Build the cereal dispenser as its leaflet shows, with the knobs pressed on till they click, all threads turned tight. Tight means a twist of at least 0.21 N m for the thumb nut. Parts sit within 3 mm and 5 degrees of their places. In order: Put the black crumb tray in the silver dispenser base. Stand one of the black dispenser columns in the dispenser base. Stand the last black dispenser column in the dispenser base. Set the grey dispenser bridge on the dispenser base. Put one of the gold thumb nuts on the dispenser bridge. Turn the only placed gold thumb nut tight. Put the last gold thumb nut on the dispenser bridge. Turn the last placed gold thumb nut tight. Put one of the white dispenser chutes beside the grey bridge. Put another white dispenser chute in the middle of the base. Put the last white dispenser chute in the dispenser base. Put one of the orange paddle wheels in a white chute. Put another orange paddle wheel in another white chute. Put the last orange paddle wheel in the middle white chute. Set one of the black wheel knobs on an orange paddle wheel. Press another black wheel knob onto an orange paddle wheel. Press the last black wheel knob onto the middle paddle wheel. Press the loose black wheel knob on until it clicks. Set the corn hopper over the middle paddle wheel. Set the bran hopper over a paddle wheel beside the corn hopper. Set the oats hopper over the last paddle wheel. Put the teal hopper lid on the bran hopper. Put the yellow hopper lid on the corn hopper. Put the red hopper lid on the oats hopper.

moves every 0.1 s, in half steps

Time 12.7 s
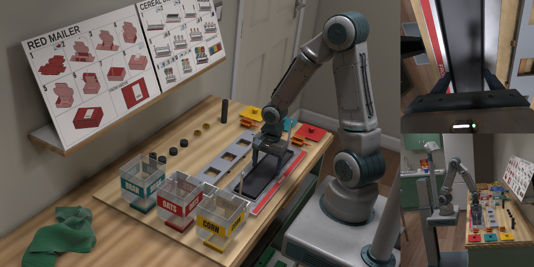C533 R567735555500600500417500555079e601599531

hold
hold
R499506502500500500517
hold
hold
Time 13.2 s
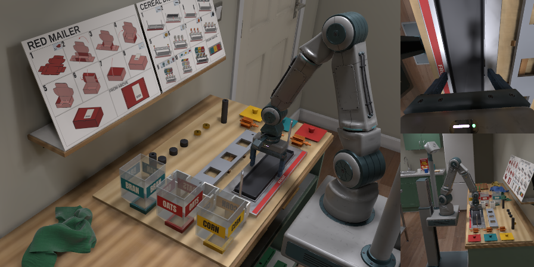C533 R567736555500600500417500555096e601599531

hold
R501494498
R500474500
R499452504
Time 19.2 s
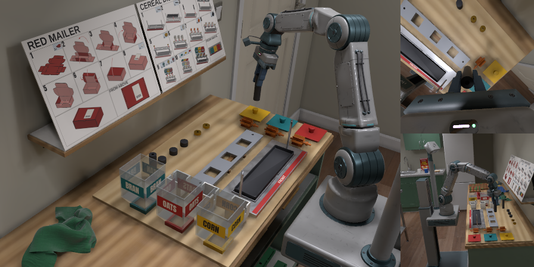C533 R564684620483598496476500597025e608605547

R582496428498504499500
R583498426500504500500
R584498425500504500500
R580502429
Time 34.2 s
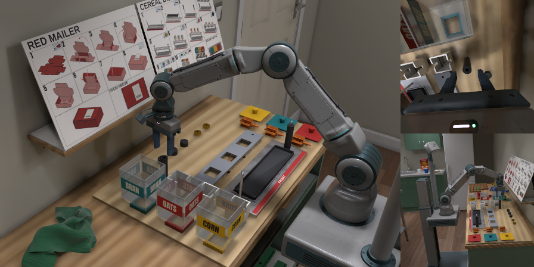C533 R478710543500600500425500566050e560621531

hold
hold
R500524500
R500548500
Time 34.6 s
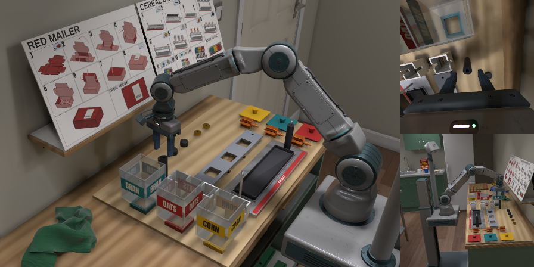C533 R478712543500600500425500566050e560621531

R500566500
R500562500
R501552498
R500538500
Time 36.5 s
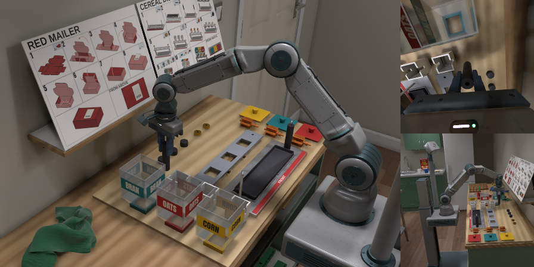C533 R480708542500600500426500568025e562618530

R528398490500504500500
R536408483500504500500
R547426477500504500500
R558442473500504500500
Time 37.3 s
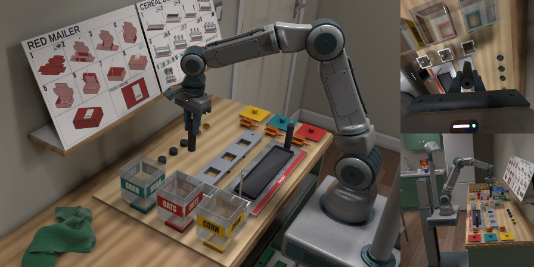C533 R503683531500600500430500572025e586600518

R602500453500504500500
R602500453501504498500
R603500455500504497500
R596500457498504499500
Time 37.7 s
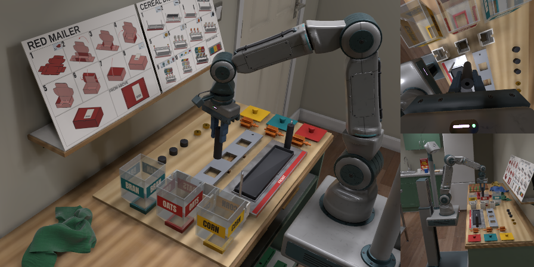C533 R523683522500600501433499574025e604593507

R574510467498504499500
R547520480
R521518492
R505508497500500500500
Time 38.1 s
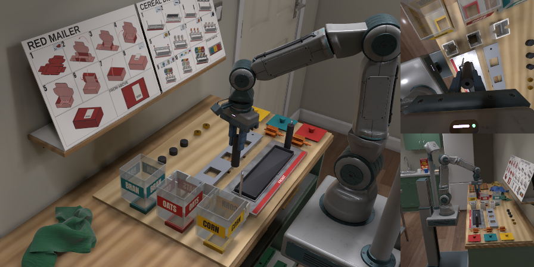C533 R534686517500600500434500575025e613592501

hold
hold
hold
R521506494
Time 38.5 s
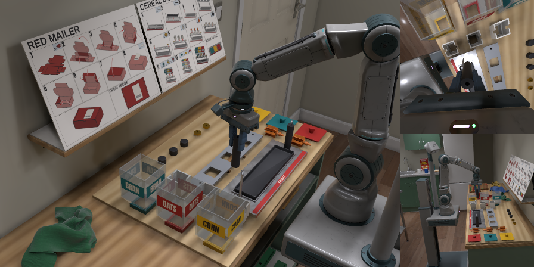C533 R534686517500600500434500575025e613592500

R542512489
R538518490
R517520496
R500518500
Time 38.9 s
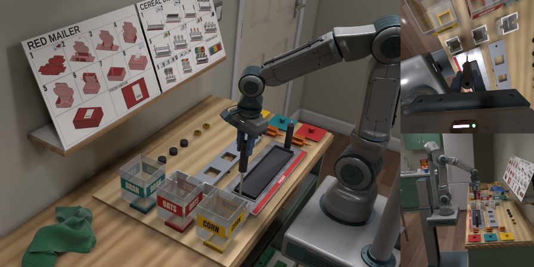C533 R540690515500600500434500575025e617592498

hold
hold
hold
hold
R500508500
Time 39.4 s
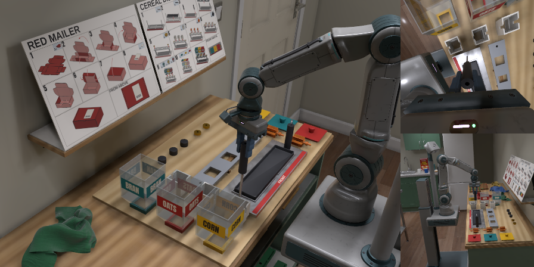C533 R540691515500600500434500575025e617592498

R500514500
R500518500
R500514500
hold
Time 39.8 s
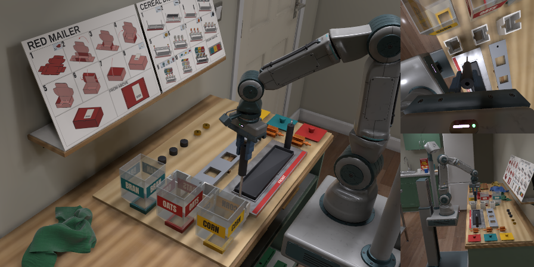C533 R540693515500600500434500575025e615592499

hold
R502508501
R503508503
R502506504
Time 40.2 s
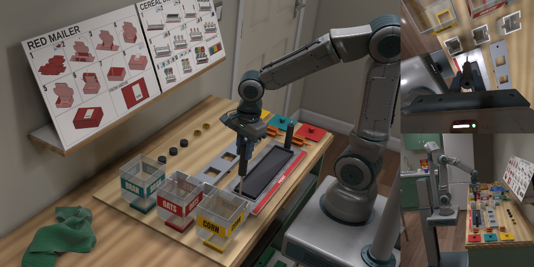C533 R540693515499600500434500575025e616592499

R499506504
R496506502
R496506499
R497506497
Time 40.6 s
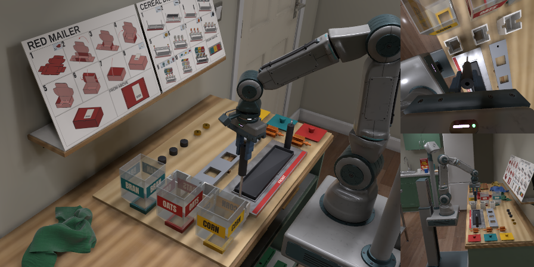C533 R540693515501600500434500575025e615592499

R500506494
R503506497
R506506500
R505506504
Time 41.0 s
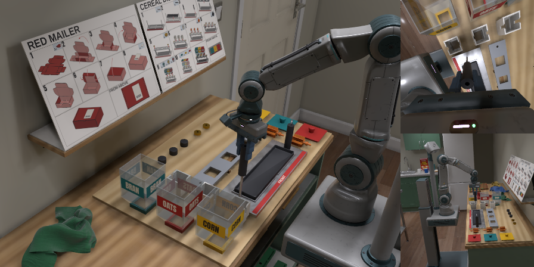C533 R540693515499600500434499575025e616592498

R503506505
R500506503
R499506502
R498506499
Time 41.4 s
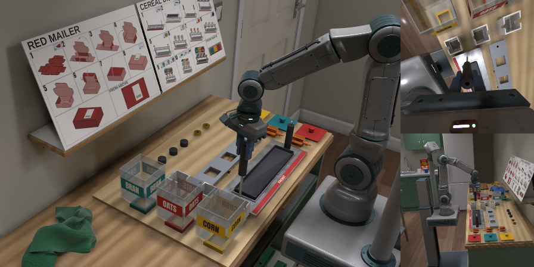C533 R540693515500600500434500575025e615592499

hold
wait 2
R499506502
hold
hold
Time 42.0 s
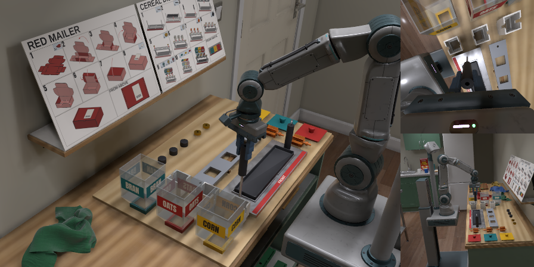C533 R540693515500600500434500575025e615592499

R498506499
hold
R501506498
R503506500
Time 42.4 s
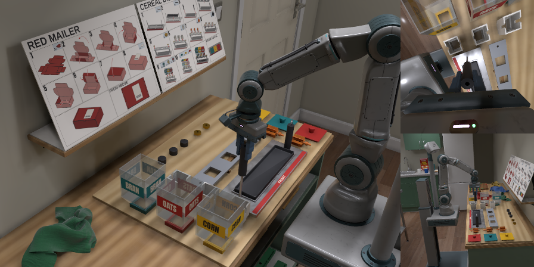C533 R540693515500600500434500575025e615592499

hold
R502506504
R499506504
R497506503
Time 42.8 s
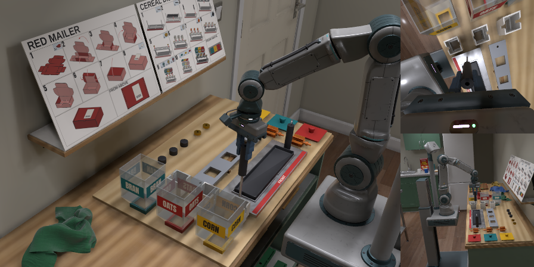C533 R540693515500600500434500575025e615592499

R496506502
R497506500
R500506500
hold
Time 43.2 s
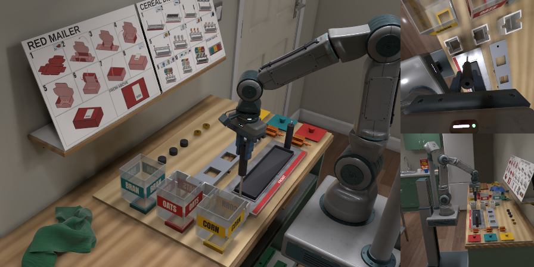C533 R540693515501600500434500575025e615592499

hold
hold
R500506497
R498506496
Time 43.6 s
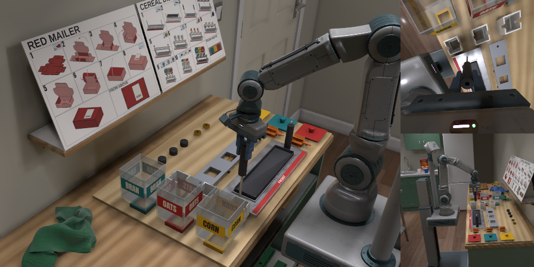C533 R540693515500600500434500575025e615592499

R501506496
R504506498
R506506502
R503506505
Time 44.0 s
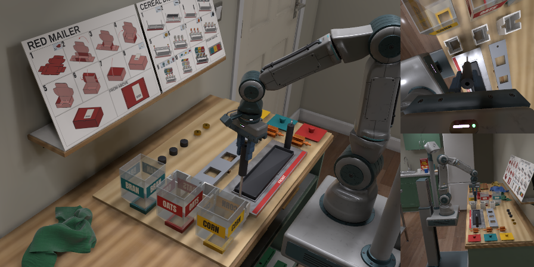C533 R540693515499600500434499575025e616592498

R498506506
R493502505
R493500499
R494498495
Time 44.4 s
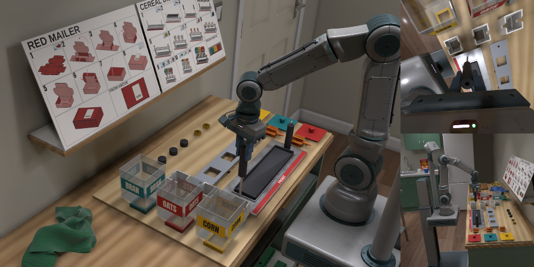C533 R540694515501600500434501575025e614592500

R498498493
R502498494
R507498498
R507498504
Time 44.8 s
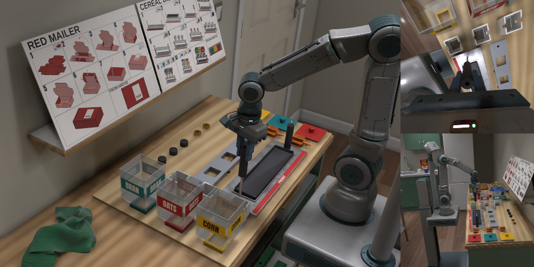C533 R540694515499600501434499575025e615592499

R502500507
R498500509
R496500505
R498500499
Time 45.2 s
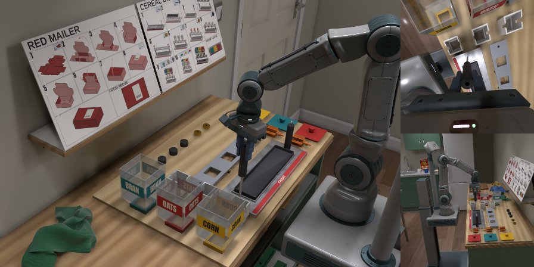C533 R540694516500600499434501575025e615592499

hold
hold
hold
R498522499
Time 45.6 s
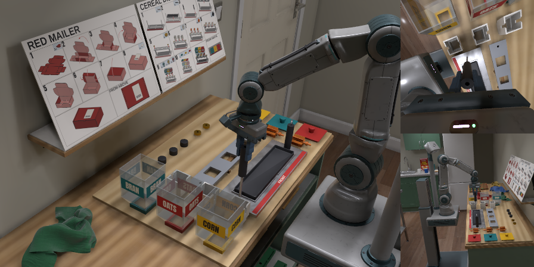C533 R540694515500600500434500575025e615592499

R498546499
R500564500
R499566502
R500566500
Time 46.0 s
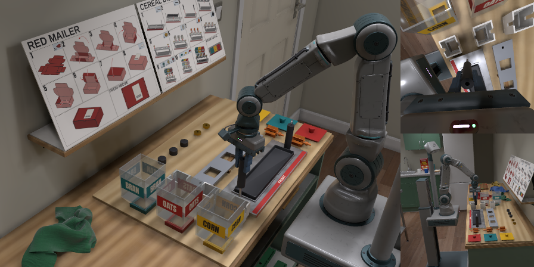C533 R540706515500600500434500575025e609592503

R500566500
R500564500
R500560500
R500546500
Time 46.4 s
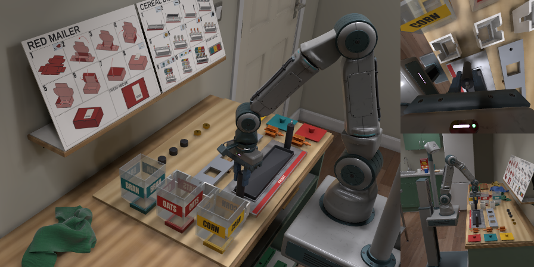C533 R540719515500600500434500575025e600594509

R500530500
R500514500
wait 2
R500500500
hold
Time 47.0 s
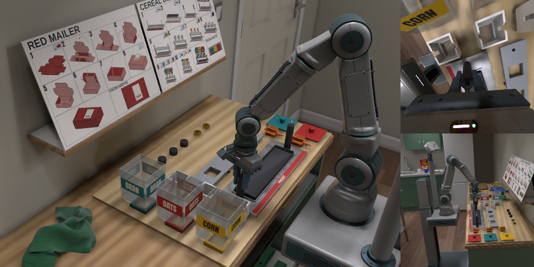C533 R540721515500600500434500575025e597595511

hold
hold
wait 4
R500500500500500500517
hold
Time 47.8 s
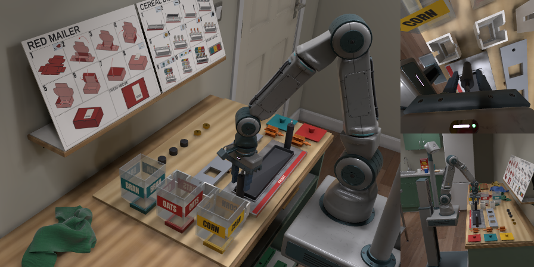C533 R540721515500600500434500575042e597595511

hold
hold
R500494500
R500474500
R499454502
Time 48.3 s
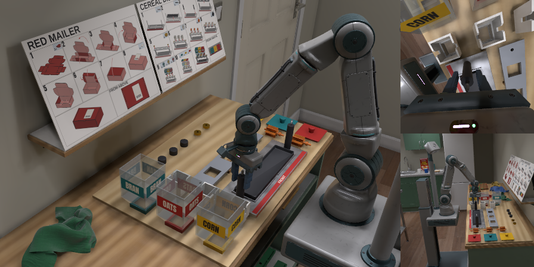C533 R540718515500600500434500575042e598595510

R500438500
R500434500
R500432503
R500438516498498499500
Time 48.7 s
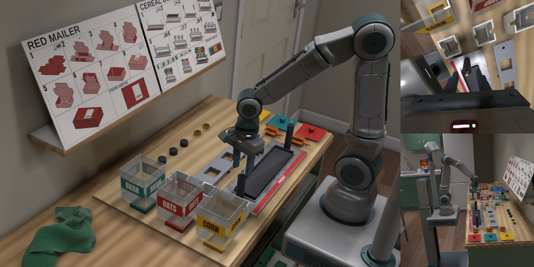C533 R540705516500600500434500575042e608592504

R495460557498494499500
R491484596500490500540
R490500618500488500540
R491500620500488500540
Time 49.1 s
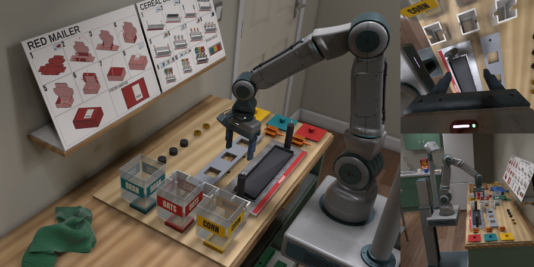C533 R538701534500600499429500570086e607593507

R491502620500488500519
R491508617503488500500
R491524611503486500500
R491540601502486501500
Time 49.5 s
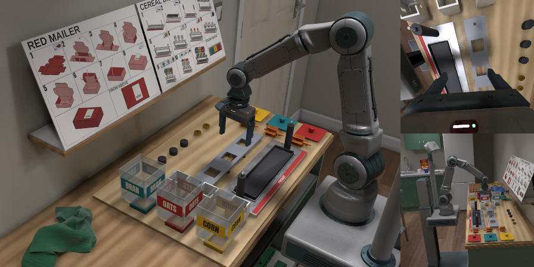C533 R537704557500600500423500563096e600596518

R492560594500488500500
R495574585500488500500
R494580571502490501500
R494580556502492501500
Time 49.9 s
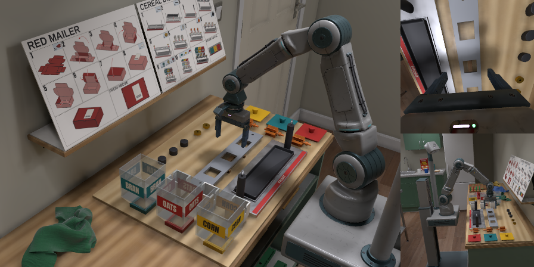C533 R536719573500600500418500557096e592602533

R497572534502494501500
R498560517
R499534504
hold
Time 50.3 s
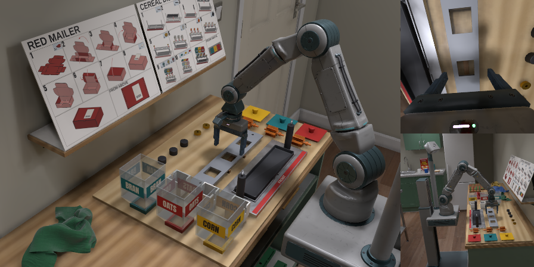C533 R535729576500600500417500555096e586608541

hold
hold
R501502498
R501518496
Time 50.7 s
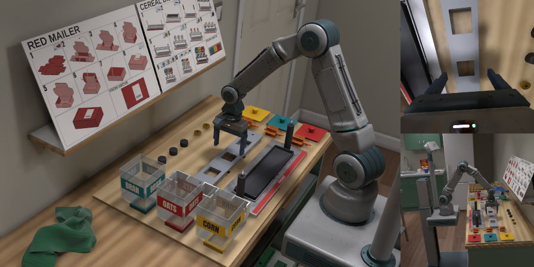C533 R535729576500600500417500555096e586608540

R502534494
R501544496
R503542497
R501534498
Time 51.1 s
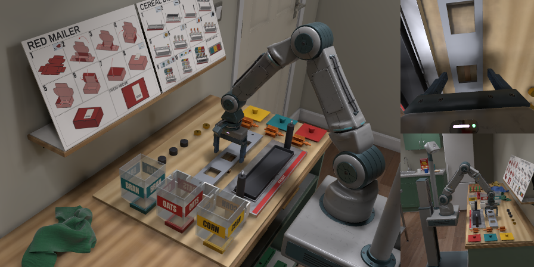C533 R536737575500600500417500555096e583611543

R500526500
R500516500
hold
R500500500
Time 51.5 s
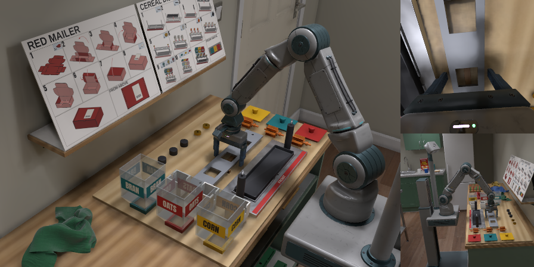C533 R536740575500600500417500555096e581613545

R500498500500500500460
R500500500500500500460
R500500500500500500460
R500500500500500500490
R500500500500500500490
R500500500500500500490
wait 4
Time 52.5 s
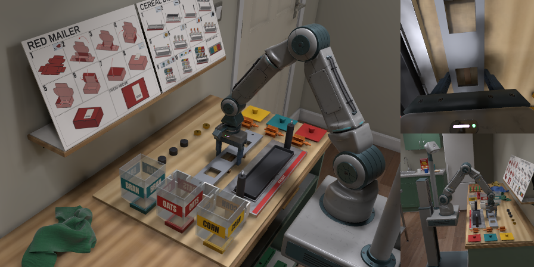C533 R536740575500600500417500555076e582613545

R501480498
R504460498
R515438492
R527428484
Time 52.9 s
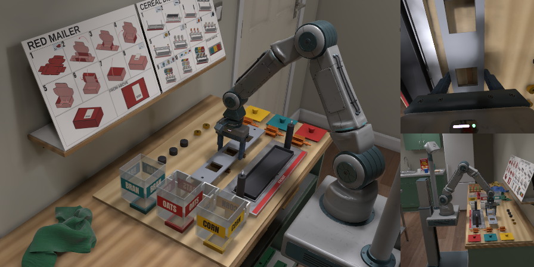C533 R537732574500600500417500555076e585609542

R535418478
R541414475
R545412473
R545412473
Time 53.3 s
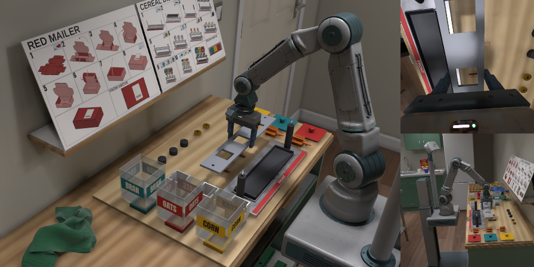C533 R546715569499600500417499555076e597600530

R543414472
R542422473
R537452476
R530484481
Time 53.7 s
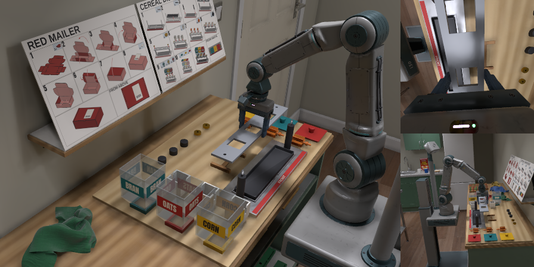C533 R554702564500600500417500556076e608594516

R518504489
hold
hold
hold
hold
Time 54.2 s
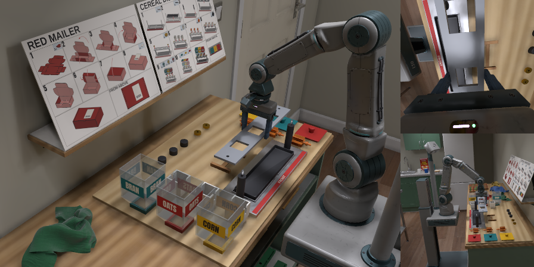C533 R555703563500600500417500556076e609593515

R519502487
R538504475501500498500
R553506464
R553508464
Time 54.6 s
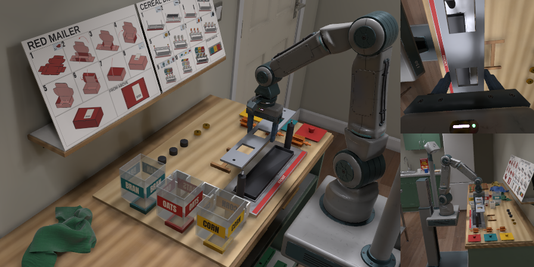C533 R561704559500600501417500555076e612592509

R539514473
R524518484
R511520494
R504520498
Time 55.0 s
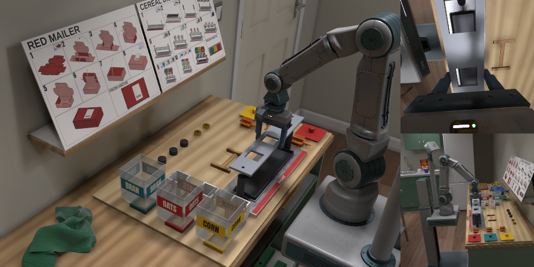C533 R567707555500600500417500556076e614592506

hold
hold
hold
R500508500
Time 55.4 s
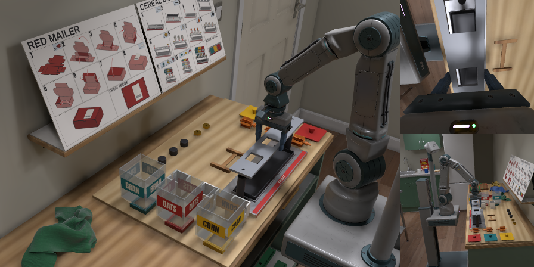C533 R567709555500600500417500556076e614592507

R498516499
R498518499
R500512500
R501506498
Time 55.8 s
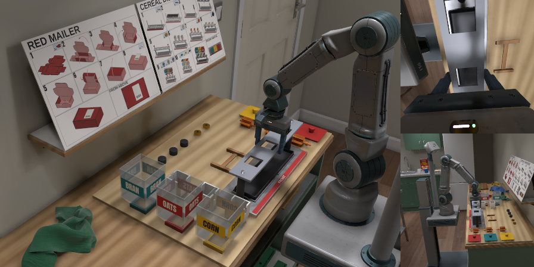C533 R567712555501600500417500555076e612592510

hold
R500500500
hold
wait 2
R500504500
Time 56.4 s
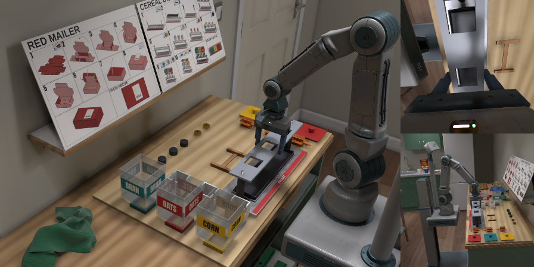C533 R567712555500600500417500555076e612592510

R500508500
R500508500
hold
hold
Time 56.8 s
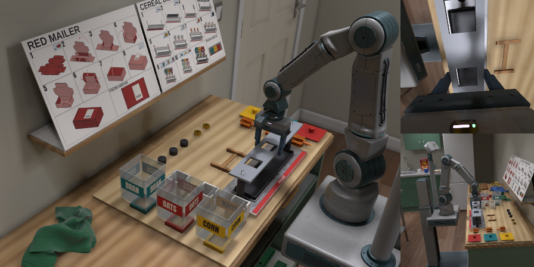C533 R567713555500600500417500555076e612593511

R500498500500500500500
hold
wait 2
R500500500500500500516
hold
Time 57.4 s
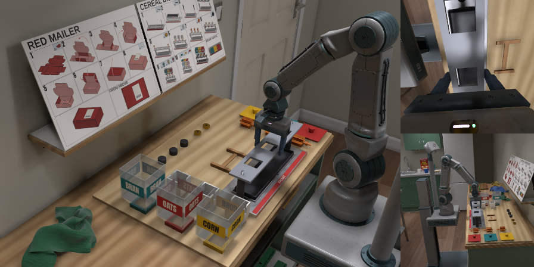C533 R567713555500600500417500555092e612593511

hold
hold
R500492500
R500470500
R496454507500504500500
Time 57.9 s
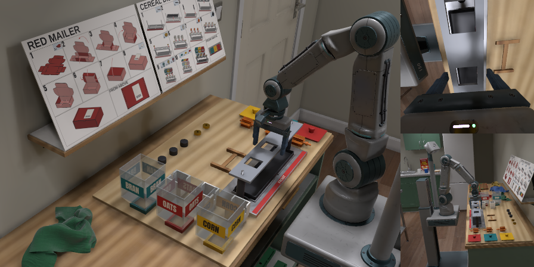C533 R567711555500600500417500556092e613592509

R487450524502512501500
R472462547500524503500
R454480574502536504500
R443494593502546507460
